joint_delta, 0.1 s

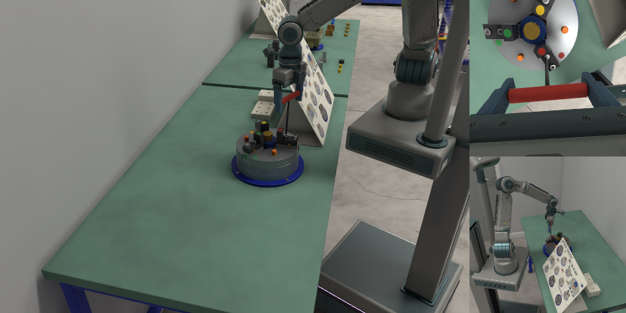R joints -103 26 -58 113 27 56 33, 304 361 1087, -1 0 -100, -3 -100 0, 95. Torso joints 596. Base. Camera -357 1366 1679, 56 -62 -55, -76 -65 -4

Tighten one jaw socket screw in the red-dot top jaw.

R543474561497455490264490 T499 B500500500
